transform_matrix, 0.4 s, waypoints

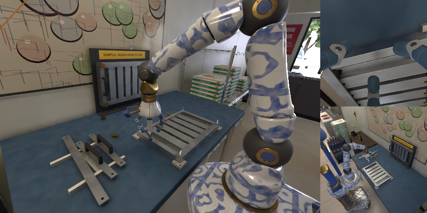R 429 81 965, 0 -10 -100, 70 -72 7, 57, tips 0 -37 147, 31 18 146, -32 18 146. Base. Camera 73 455 1301, 59 -70 -39, -74 -66 7
matrix: 0.719 0.695 -0.001 0.429 0.692 -0.715 -0.099 0.081 -0.069 0.071 -0.995 0.965; gripper: 0.057; thumb: 0.000 -0.037 0.147; index: 0.031 0.018 0.146; middle: -0.032 0.018 0.146
base: 0.000 0.000 0.000

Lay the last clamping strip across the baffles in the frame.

matrix: 0.950 0.311 0.008 0.496 0.309 -0.937 -0.162 0.214 -0.043 0.156 -0.987 0.962; index: 0.031 0.019 0.146; middle: -0.031 0.018 0.147
